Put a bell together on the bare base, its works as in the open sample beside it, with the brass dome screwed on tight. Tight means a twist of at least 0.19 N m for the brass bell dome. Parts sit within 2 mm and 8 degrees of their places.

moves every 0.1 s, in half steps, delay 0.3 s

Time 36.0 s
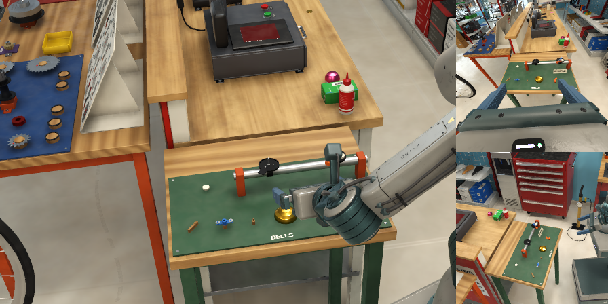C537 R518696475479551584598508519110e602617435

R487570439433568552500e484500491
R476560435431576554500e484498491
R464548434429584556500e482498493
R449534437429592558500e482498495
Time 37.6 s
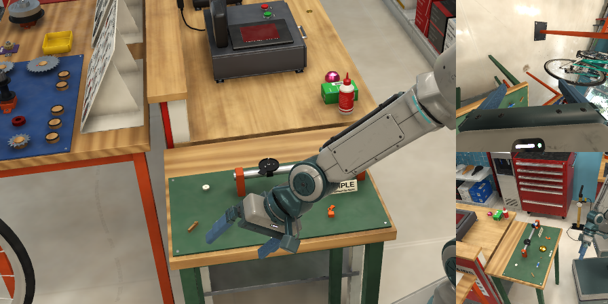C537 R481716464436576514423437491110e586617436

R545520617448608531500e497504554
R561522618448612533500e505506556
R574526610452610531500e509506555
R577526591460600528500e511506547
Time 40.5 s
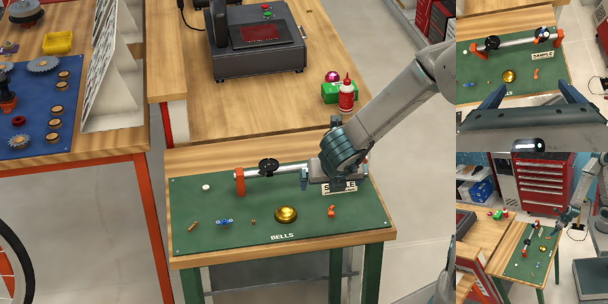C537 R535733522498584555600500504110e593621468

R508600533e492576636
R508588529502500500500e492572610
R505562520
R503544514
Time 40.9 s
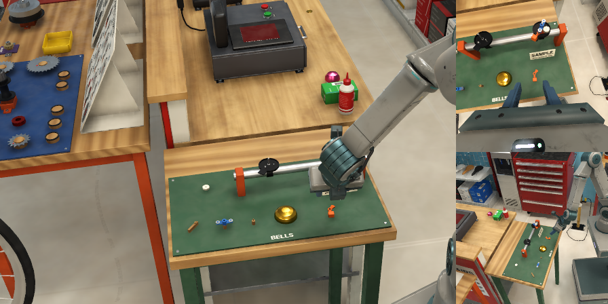C537 R536745527499584555600500503034e592628486

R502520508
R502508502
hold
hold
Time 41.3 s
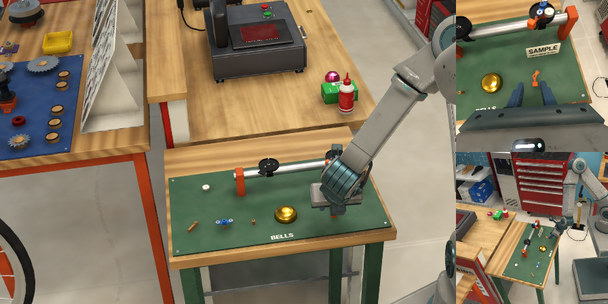C537 R537759532499583555600500503034e591640503

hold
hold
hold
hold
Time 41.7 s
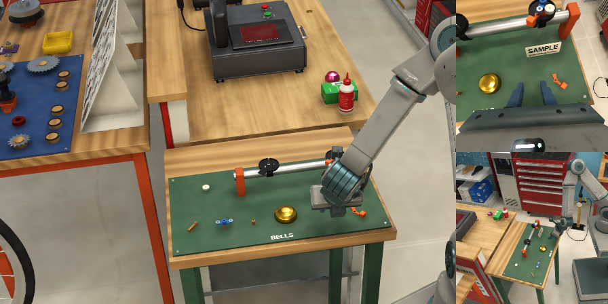C537 R537760532499583556600500503034e591641504

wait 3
R504494498494494500500
R512492497484488499500
R526496493472476496500
R537504490464464494500
R543506492466454494500
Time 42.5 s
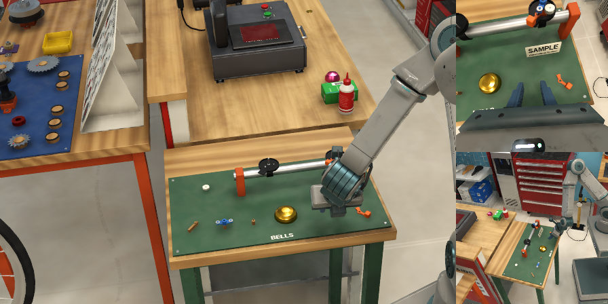C537 R537760532498584554600500504034e591640503

R548504495474448495500
R552504497488442497500
R554502501506440504500
R548502503517446513500e576502474
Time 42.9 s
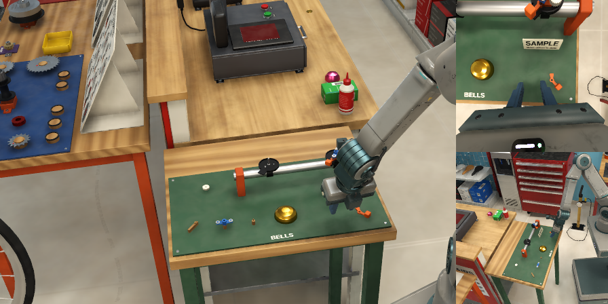C537 R544760531492593535597499526034e601635496

R538502500523454519500e611528488
R528500502523464521500e638554498
R520496503519474519500e626558495
R512496505513482515500e593548493
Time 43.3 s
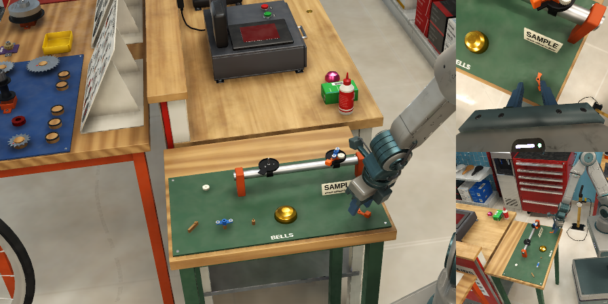C537 R554760531478593529579500561034e613634491

R504500502508490508500e548528495
R502500502
hold
hold
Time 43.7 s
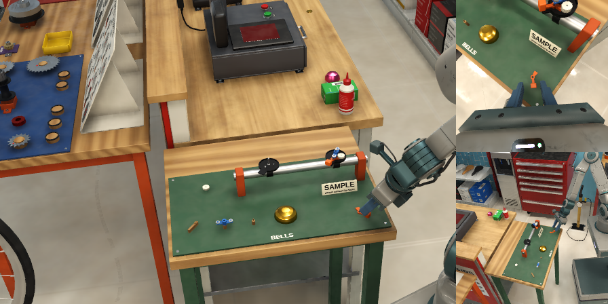C537 R559760531460585534565500576034e636644490

hold
hold
hold
hold
hold
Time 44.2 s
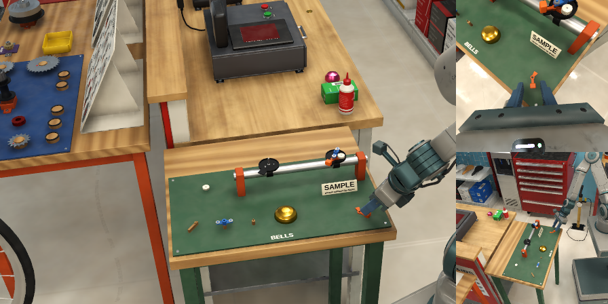C537 R559760531458584535564500577034e638645489

R500502500
R498514502
R496528506500498500500
R494532508
R494526506
R494514502
hold
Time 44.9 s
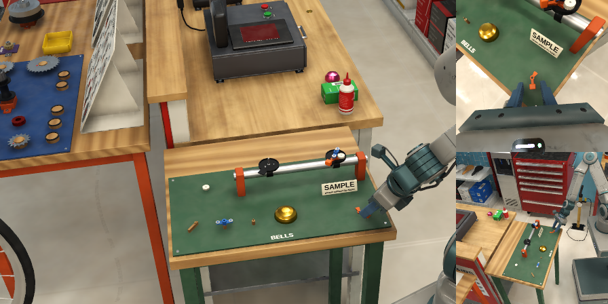C537 R559764532458584535564500577034e640649492

hold
hold
R500500500500500500466
hold
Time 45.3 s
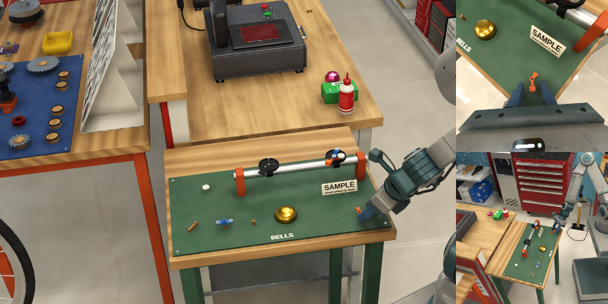C537 R558766532458584535564500577034e641653496

hold
hold
hold
hold
R492486504500506500500
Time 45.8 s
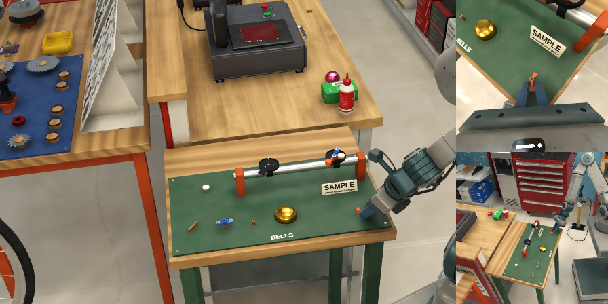C537 R558766532458584535564500577013e641653496

R477470511500518500500
R446460525500538498500
R416458537500558498500e413492555
R397456544500572498500
R395454542500576500500
R396452538502576500500
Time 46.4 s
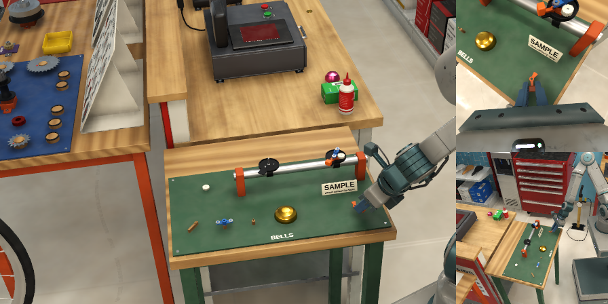C537 R553762535463584539573500568013e636650497

R396452538502576498500e353506542
R396452538502576498500e356518536
R396454536500576500500e358528528
R396454534500574500500e359534518
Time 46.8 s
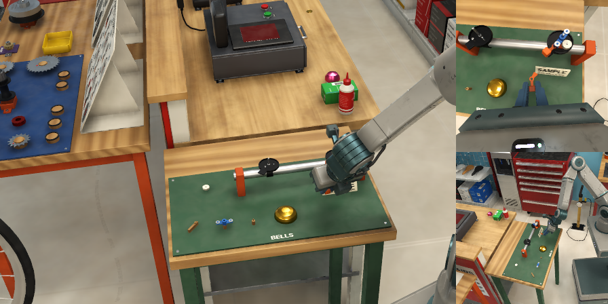C537 R533753543487584552597500524013e610649509

R400456532500572498500e363544512
R416470525502560498500
R439486519502546500500
R465508512502526500500
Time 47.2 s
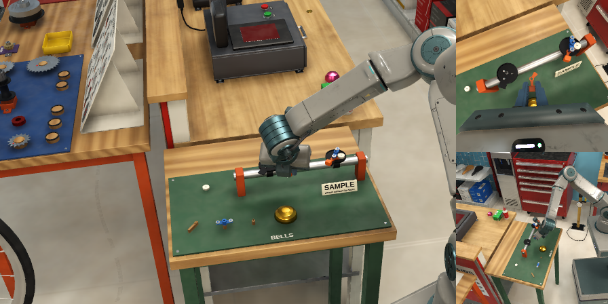C537 R512743551515584552596500472013e581654515

R486522507
R496520504
R500508500
R500500498500500502500
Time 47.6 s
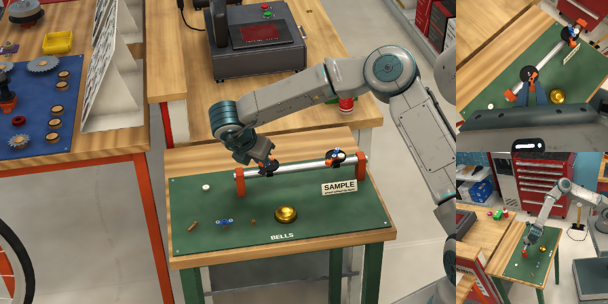C537 R498740554532584544581499441013e562662516

hold
hold
hold
hold
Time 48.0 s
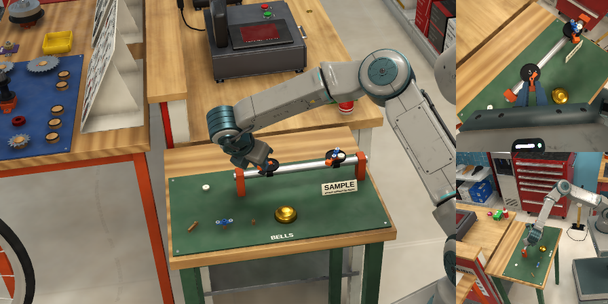C537 R498742555532584544581500441013e561664517

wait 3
R500502502
R500506504
R498510504
R498512504
R498510502500502500500
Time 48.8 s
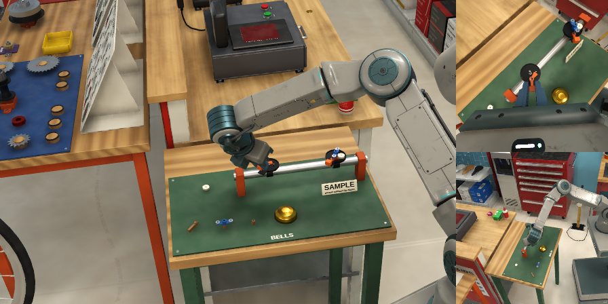C537 R498743555532584544581500441013e561664517

R500510500
R500510500
R500512500
R500510500
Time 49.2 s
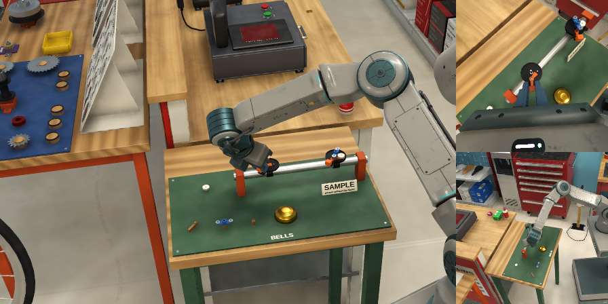C537 R497745556532584543580500440013e560665517

R500506500
hold
hold
R500500500500500500500
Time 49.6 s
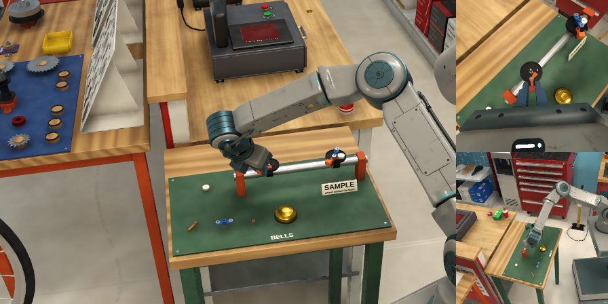C537 R497746556532584544580500440013e560666518

hold
hold
hold
R500500500500500500510
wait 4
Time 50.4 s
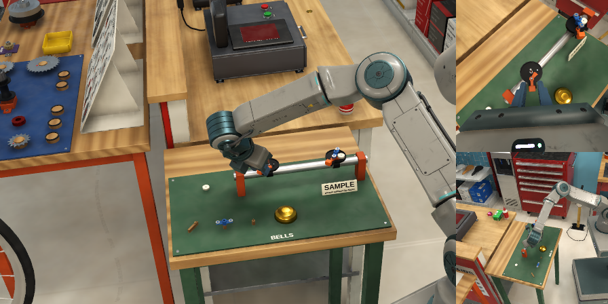C537 R497747556533584544580500440023e560666518

hold
R496478500
R486462501500496500511
R456466503502478498500
R426492506504458496500
R393516508506440496500
R377530509508434498500
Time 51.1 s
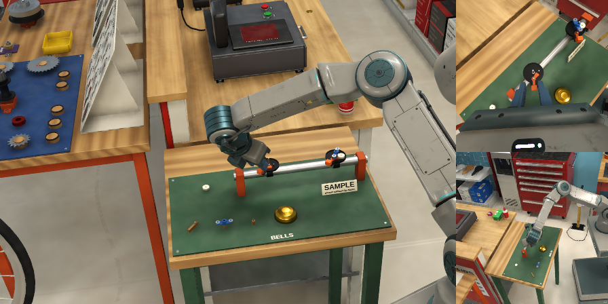C537 R495742556532584545581500442034e559664517

R379540513510432499500e456548503
R395550516510438501500e467548508
R427560524506460500500e473554511
R456564530502482502500e473552509
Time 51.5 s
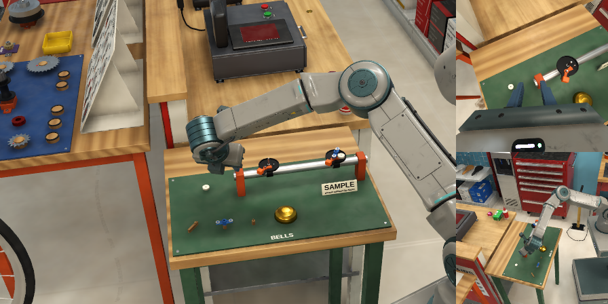C537 R474745557513581557598499478034e551668515

R480560527e480544507
R495544520e490528505
R499522510e496516504
R500506504e500506502
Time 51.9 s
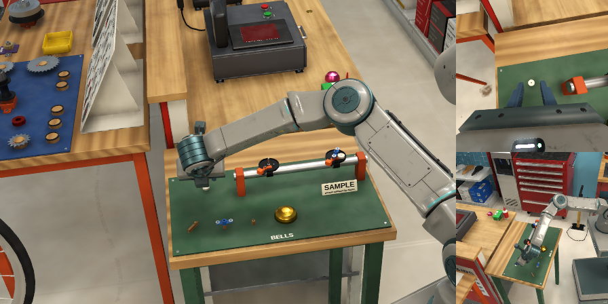C537 R461757562499579561600499502034e544679516

Re500502502
hold
hold
hold
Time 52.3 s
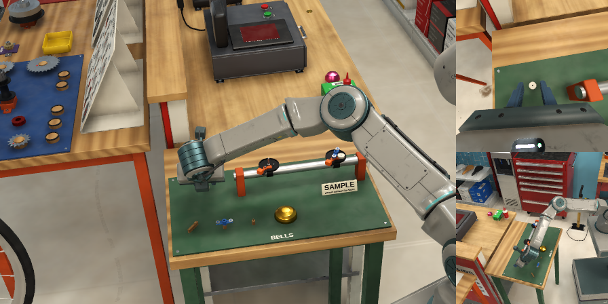C537 R461761564499579561600500502034e543683517

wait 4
R502512506
R501522512
R501528514
R499522512
